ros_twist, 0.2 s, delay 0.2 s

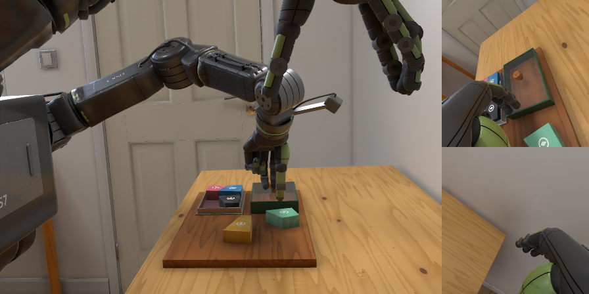R 583 -251 304, 0 0 -100, 100 0 0, 96, tips 15 -12 123, 21 106 124, 4 106 125, -13 107 122, -28 104 102. L 526 178 84, -1 1 -100, 24 -97 -1, 62, tips 15 -8 125, 24 -86 125, 7 -85 125, -10 -40 66, -21 -39 60. Base. Camera 523 -677 324, -11 98 -18, 99 10 -5

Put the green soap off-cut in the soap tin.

right_twist: {linear: {x: -0.001, y: 0.002, z: 0.001}, angular: {x: 0.00, y: 0.00, z: 0.00}}
right_gripper: {position: 0.096}
right_thumb: {thumb_x: 0.000, thumb_y: 0.000, thumb_z: 0.000}
right_index: {index_x: 0.000, index_y: 0.000, index_z: 0.000}
right_middle: {middle_x: 0.000, middle_y: 0.000, middle_z: 0.000}
right_ring: {ring_x: 0.000, ring_y: 0.000, ring_z: 0.000}
right_little: {little_x: 0.000, little_y: 0.000, little_z: 0.000}
left_twist: {linear: {x: 0.012, y: -0.015, z: -0.008}, angular: {x: 0.00, y: 0.00, z: 0.00}}
left_gripper: {position: 0.063}
left_thumb: {thumb_x: 0.000, thumb_y: 0.000, thumb_z: 0.000}
left_index: {index_x: 0.000, index_y: 0.000, index_z: 0.000}
left_middle: {middle_x: 0.000, middle_y: 0.000, middle_z: 0.000}
left_ring: {ring_x: 0.000, ring_y: 0.000, ring_z: 0.000}
left_little: {little_x: 0.000, little_y: 0.000, little_z: 0.000}
cmd_vel: {linear: {x: 0.000, y: 0.000}, angular: {z: 0.00}}
